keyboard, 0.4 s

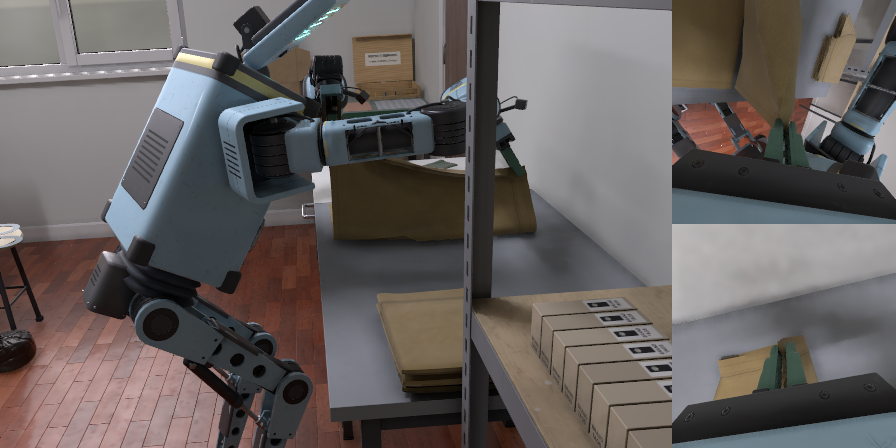R 413 429 1524, 49 85 -19, -3 -20 -98, 8. L -22 331 1514, 4 70 -71, 4 -71 -70, 5. Base. Camera 570, -2 34 94, 100 5 0

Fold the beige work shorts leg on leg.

R> f11 w12 k1 e1 x1 L> a1 f16 w21 i1 z2
